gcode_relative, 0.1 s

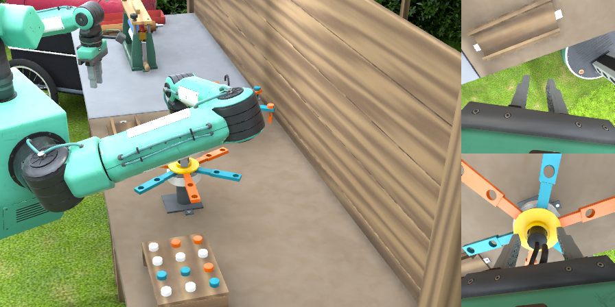R 505 -53 154, 0 1 -100, -51 -86 -1, 60. L 438 343 255, 1 -1 -100, -77 -64 0, 28. Base. Camera -304 -1392 1038, 51 71 -49, 81 -58 1

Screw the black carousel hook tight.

T1 G91 G1 X-0.5 Y-0.4 Z0.2 A-0.1 B0.1 C0.2 S20.0
